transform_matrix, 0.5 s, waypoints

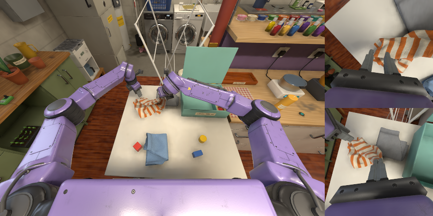R 552 -8 173, 47 19 -86, 37 -93 0, 2. L 650 171 79, 9 -12 -99, -73 -69 2, 32. Base. Head 0 55. Camera 123 0 652, 57 0 -82, 0 -100 0
right matrix: 0.801 0.374 0.467 0.552 0.322 -0.927 0.190 -0.008 0.505 -0.002 -0.863 0.173; gripper: 0.002
left matrix: 0.681 -0.727 0.089 0.650 -0.718 -0.686 -0.119 0.171 0.148 0.017 -0.989 0.079; gripper: 0.032
base: 0.000 0.000 0.000
head: -0.001 0.959

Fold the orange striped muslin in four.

right matrix: 0.801 0.373 0.468 0.551 0.322 -0.928 0.189 -0.008 0.505 -0.001 -0.863 0.172; gripper: 0.001
left matrix: 0.661 -0.745 0.090 0.652 -0.737 -0.667 -0.108 0.167 0.141 0.005 -0.990 0.080
head: 0.001 0.959
